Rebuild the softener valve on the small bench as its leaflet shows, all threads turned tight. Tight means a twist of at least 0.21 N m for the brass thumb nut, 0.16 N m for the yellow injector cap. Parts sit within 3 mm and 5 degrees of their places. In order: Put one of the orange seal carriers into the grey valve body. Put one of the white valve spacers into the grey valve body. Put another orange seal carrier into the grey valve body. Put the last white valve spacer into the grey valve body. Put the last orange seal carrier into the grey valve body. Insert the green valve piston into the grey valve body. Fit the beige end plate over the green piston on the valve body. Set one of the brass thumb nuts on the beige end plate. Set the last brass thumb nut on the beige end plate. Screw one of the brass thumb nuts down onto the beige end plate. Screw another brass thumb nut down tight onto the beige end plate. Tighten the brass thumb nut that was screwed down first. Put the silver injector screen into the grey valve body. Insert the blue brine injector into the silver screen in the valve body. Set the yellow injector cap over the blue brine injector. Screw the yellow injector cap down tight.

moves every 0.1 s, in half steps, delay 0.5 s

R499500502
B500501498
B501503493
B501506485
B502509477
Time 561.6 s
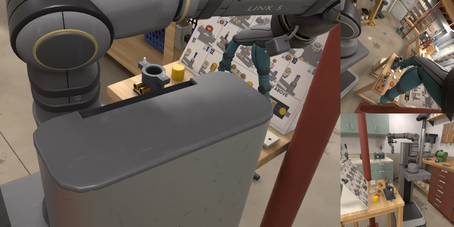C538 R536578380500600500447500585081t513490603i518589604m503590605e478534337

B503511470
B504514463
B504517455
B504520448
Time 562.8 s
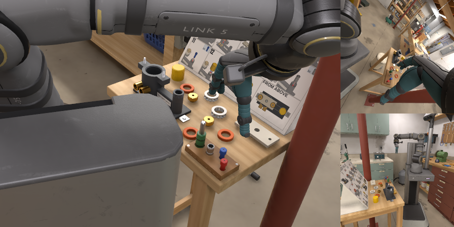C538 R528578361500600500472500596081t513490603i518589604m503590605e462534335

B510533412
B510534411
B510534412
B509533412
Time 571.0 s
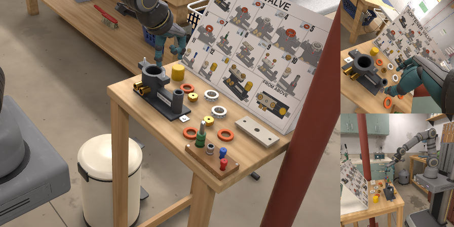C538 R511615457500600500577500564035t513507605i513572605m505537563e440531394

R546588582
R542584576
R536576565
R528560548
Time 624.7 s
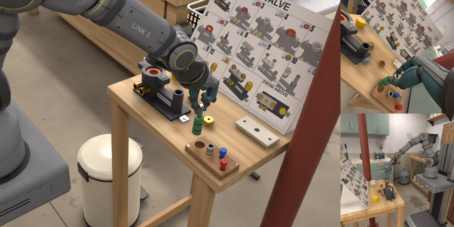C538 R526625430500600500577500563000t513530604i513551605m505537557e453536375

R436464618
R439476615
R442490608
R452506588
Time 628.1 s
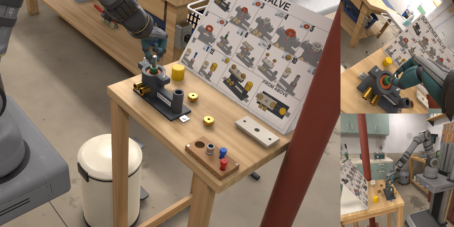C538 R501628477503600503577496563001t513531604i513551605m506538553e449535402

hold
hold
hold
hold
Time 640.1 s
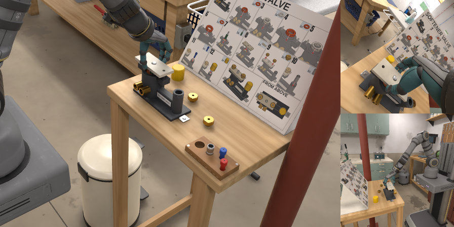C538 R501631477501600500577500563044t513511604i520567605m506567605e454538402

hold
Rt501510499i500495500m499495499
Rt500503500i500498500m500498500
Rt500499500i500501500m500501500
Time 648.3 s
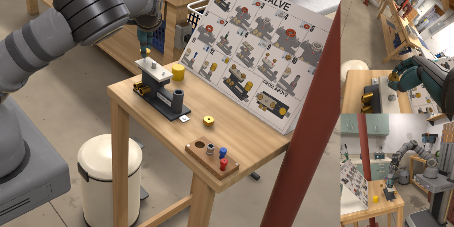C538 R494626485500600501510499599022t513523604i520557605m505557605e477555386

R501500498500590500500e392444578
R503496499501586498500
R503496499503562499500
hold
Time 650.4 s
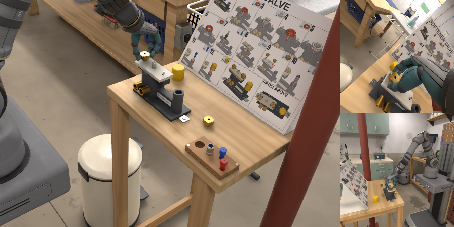C538 R494629485500600500577500563032t513518605i520562606m506562605e452538405

hold
R503498499
R503488499
R507478494
R524476480
R544480462
R568492441
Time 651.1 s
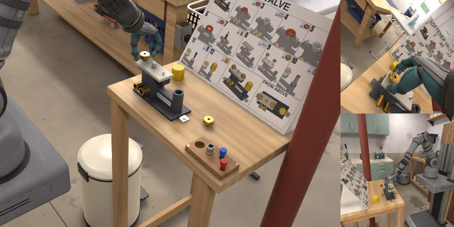C538 R494629485500600500577500563038t513514605i520564606m506565605e452538405

R585504427
R595514418
R599522413
R599528413e552522454
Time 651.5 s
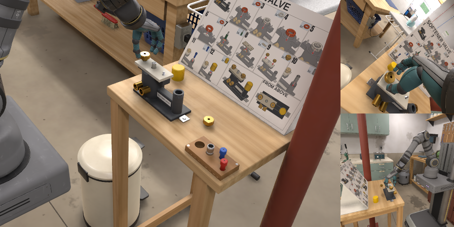C538 R497626482500600500577500563038t513514605i520564606m506565605e452537403

R598534415
R597540417
R591546421
R581552430
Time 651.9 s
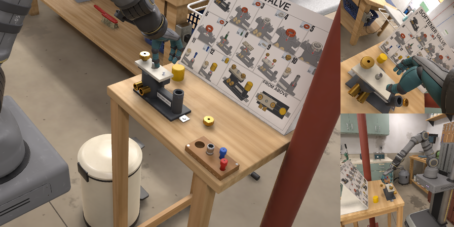C538 R510627471500600500577500563038t513514605i520564606m506565605e454537398

R568556441
R545552460
R525544476
R510526491
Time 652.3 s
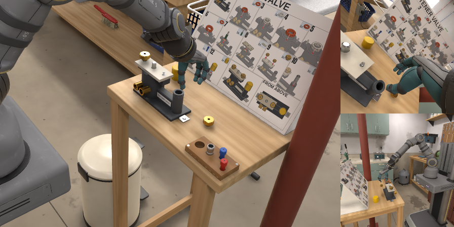C538 R528634455500600500577500563038t513514605i520564606m506565605e466543388

hold
hold
hold
hold
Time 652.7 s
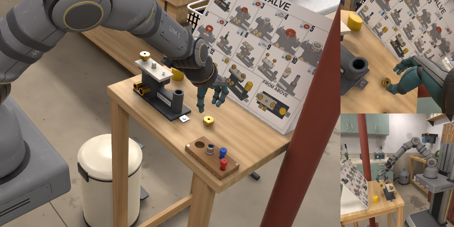C538 R538643447500600500577500563038t513514605i520564606m506565605e473549385

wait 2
R500516500
R500532500
R500542500
R500538500
R500526500
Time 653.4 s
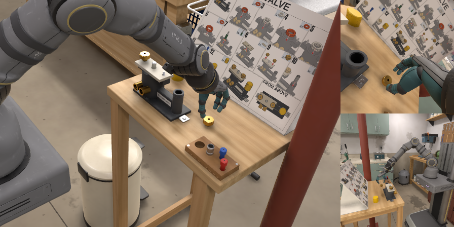C538 R538644447500600500577500563038t513514605i520564606m506565605e474550386

hold
hold
hold
hold
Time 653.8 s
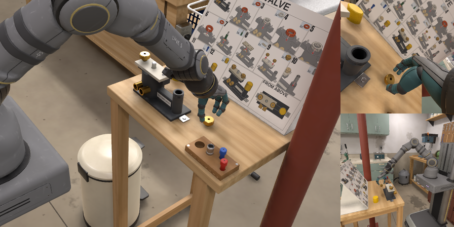C538 R538649447500600500577500563038t513514605i520564606m506565605e475552389

Rt500506500i500493500m500494500
Rt500512500i500488500m500489500
Rt500512500i500491500m500488500
Rt500504499i499497499m500498499
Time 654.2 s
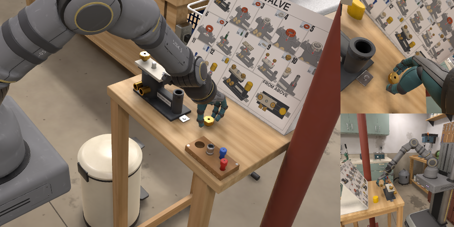C538 R538652447500600500577500563038t513514605i520564606m506565605e475552391

Rt501507498i499496498m500499498
Rt501511497i499495498m500498498
R500494500
R500484500499496502500i499493499m500496499
R494466504499488502500
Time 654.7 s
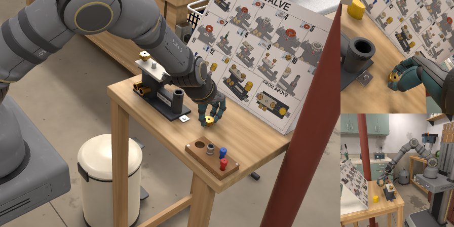C538 R538651447500600500577500563023t513521605i520556606m506556606e475552391

R485448509499476502500
R472430521500466500500
R455420531500460500500e497506425
R440418545500456500500
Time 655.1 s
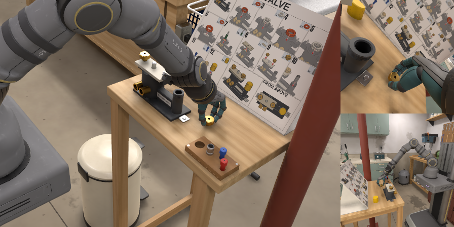C538 R538651447500600500577500564022t513522604i520557605m506557605e475552390

R426424552500454500500
R419434559502454501500
R414442562502454501500
R416454561501454503500
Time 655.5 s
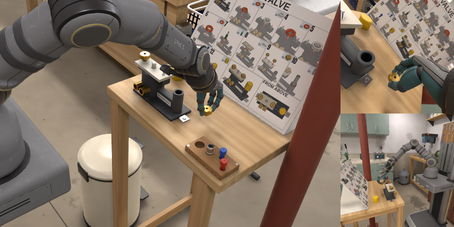C538 R534641450500600499565501576022t513522604i520556606m506556605e475553378

R425464555499456502500
R438478546499458502500
R456490534500460500500
R472500521502468501500
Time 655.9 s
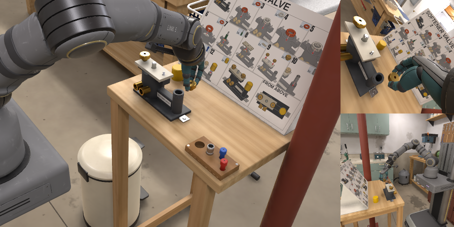C538 R521629459500600500543500590022t513522604i520556606m506556605e474553372

R487502510e517528496
Re510516498
hold
hold
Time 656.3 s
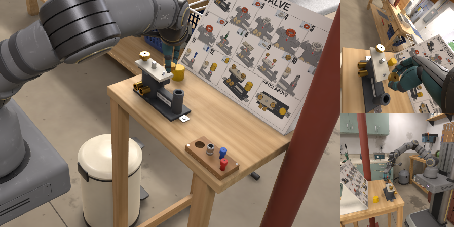C538 R510624467500600499522501598022t513522604i520556606m506556605e476555372

hold
hold
hold
hold
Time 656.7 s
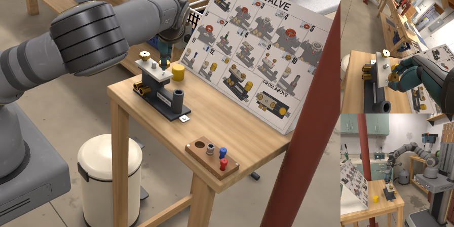C538 R508624469500600500511500599022t513522604i520556606m506556605e479559372

R500510500
R498520499
R498526499
R500524500500504500500
R500514500500528500500
R500508500498556499500
R498502499498578499500
R498504499498588499500
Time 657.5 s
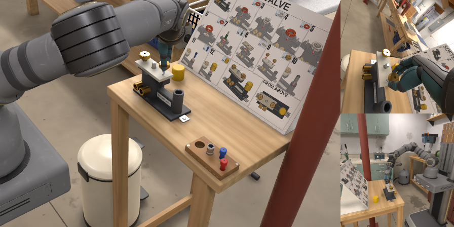C538 R507626469500600500511500599022t513522604i520556606m506556605e479560372

R501502498500590500500
R503498499503586499500e398438600
R503494499503562499500t504509498m499495499
hold
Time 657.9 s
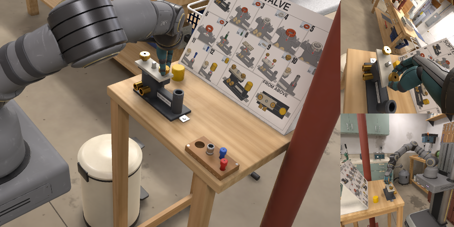C538 R507629469500600499529501596022t512523604i520556606m506557605e473549379

hold
hold
hold
Rt501508498i499495498m500497499
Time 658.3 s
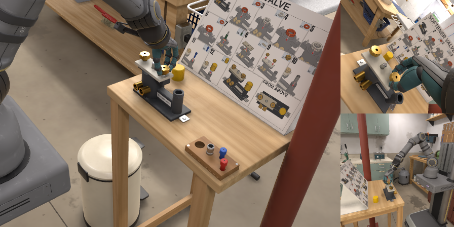C538 R507629469499600499572501570021t511523604i520556606m506557605e456537395

Rt500503500i500498500m500499500
Rt500499500i500501500m500501500
Rt500499500i500501500m500501500
Rt500498500i500502500m500502500
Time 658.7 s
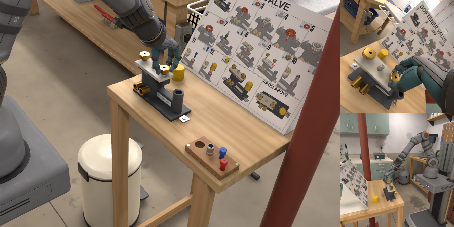C538 R507629469500600500578501563023t513522605i521557606m505557605e455537396

Rt500498500i500502500m500503500
Rt500495500i500507500m500506500
Rt500495500
Rt500496500
hold
Ri499500500
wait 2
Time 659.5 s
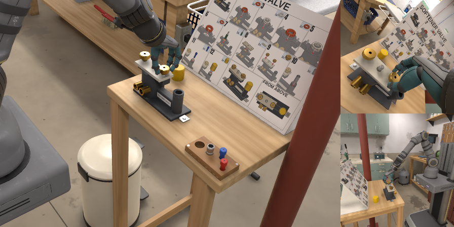C538 R507629469500600500578500563030t513519605i521560606m505561605e455537396

hold
R503498499
R508498492
R514500482
R520500467
R522500457
R511500459
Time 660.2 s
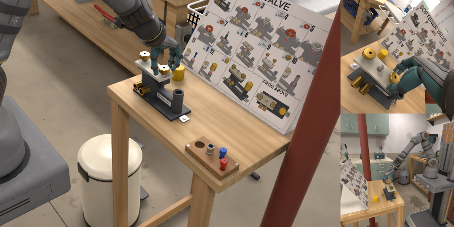C538 R507629469500600500578500563037t513515605i520565606m505564605e455537396

R498500469
R490500483
hold
R499500497
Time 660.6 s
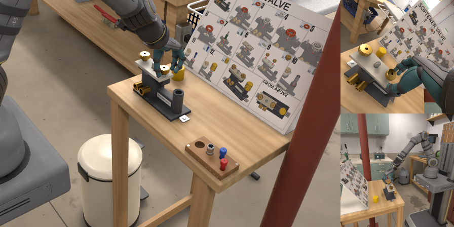C538 R510629464499600500578501563037t513515605i520565606m505564605e455536394

hold
hold
Ri500500499
Rt513505500i501507500m501504501
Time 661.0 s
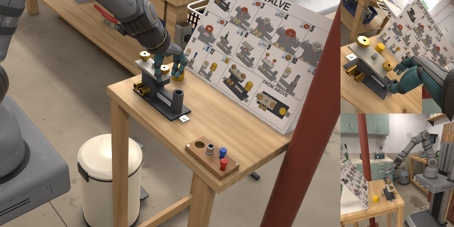C538 R509629460500600500578500563037t513515605i520565606m505564605e452535392

Rt534522494i502529495m500514502
Rt543540481i502544486m500543496
Rt531553468i501542480m499556483
Rt501555462m498542482
Rt488537473i500511491m499520486
Rt487516490i500505495m499508492
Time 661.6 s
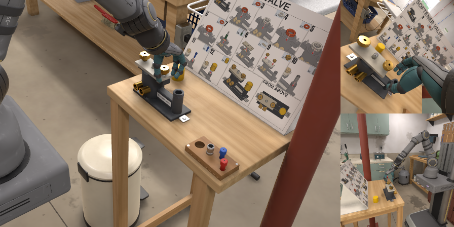C538 R509629460500600500578500563037t516516605i520566606m505565606e452535392

Rt495501501i497494506m499499501
Rt497489508i492469520m499468516
Rt491478510i493441522m500427506
Rt482467507i496436512m502421475
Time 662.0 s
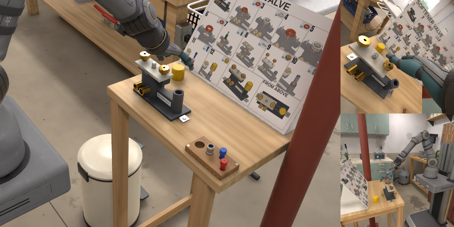C538 R509629460500600500578500563029t559577568i522615587m504622593e452535392

Rt473462496i499458501m502447460
Rt479472495
Rt489486496i500496499
Rt495495499i500497499m500499495
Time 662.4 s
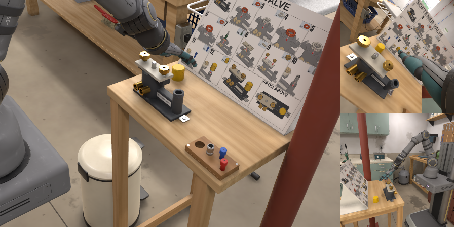C538 R509629460500600500578500563010t547580569i516599599m503606602e452535392

R497500503t498499499i500497499m500500496
R477500519t499499499
R457498536t499499499
R458498548t499499499
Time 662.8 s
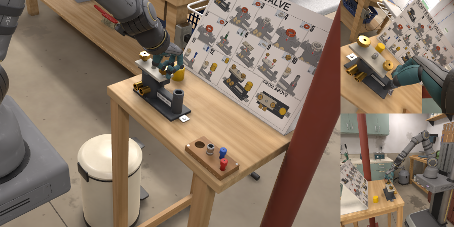C538 R509629460500600500578500563000t523541570i514544606m505537567e452535392

R477498549
R502500542t499500500
R518500536i500502501
R529500525
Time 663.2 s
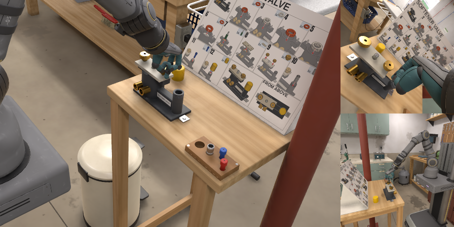C538 R509629461499600500578500563000t520538569i514541605m505536563e452535393

R536500513t499501500i499506502
R536500498i499505502
R534500486i499506502
R529500473
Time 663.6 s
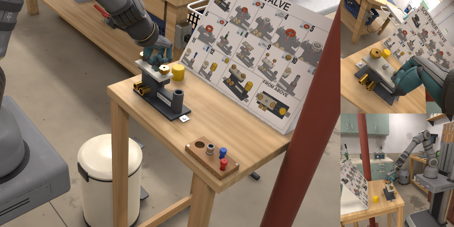C538 R503629469500600500578501563000t519537568i515537603m505536562e451535397

R520502467i499502500
R508502464
R496500464i500499500
R482500464i500498499
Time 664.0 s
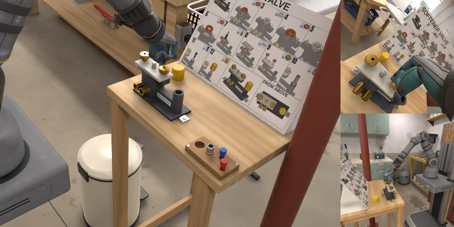C538 R507629473499600500577501563000t518537568i515538604m505536562e456538398

R470500468i500497499
R460500486i501494498
R458500506
R467500527i501494498
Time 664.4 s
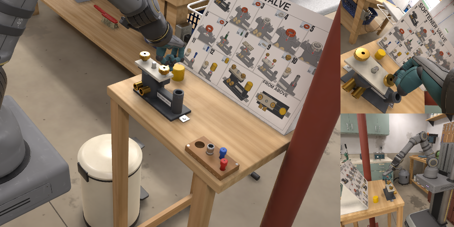C538 R511629469500600500578500563000t518537568i514544606m505536562e456538396

R483500541i499501501
R503502540i499502501
R518500536i499502501
R527500524e533516505
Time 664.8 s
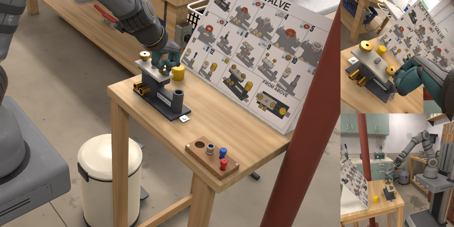C538 R507629463500600500578500563000t518537568i514543605m505536562e450534395

R533500514
R536500498
R536500487i499505502
R530500474i499505502
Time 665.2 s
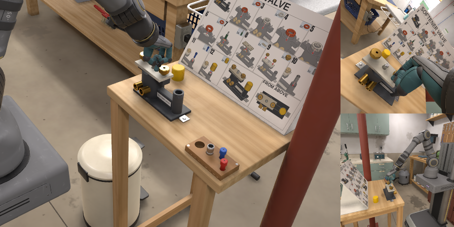C538 R503629469500600500578500563000t518537568i515537603m505536562e451535397

R524500464i499503501
R509500463
R498500462
R484500465
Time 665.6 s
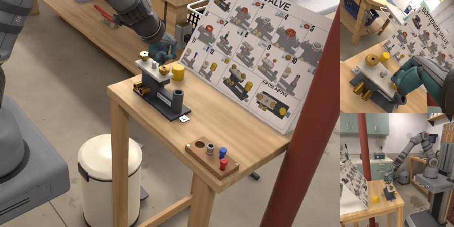C538 R507629473499600500577500563000t518537568i515537604m505536562e457538398

R471500471
R460500488i500497499
R458500506i500496499
R466500529
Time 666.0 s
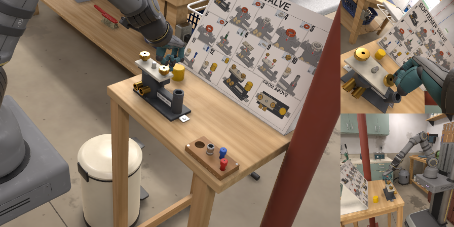C538 R511629468500600500578500563000t518537568i514545606m505536562e456537395

R482500542i500497499
R504500543
R518500536
R527500524
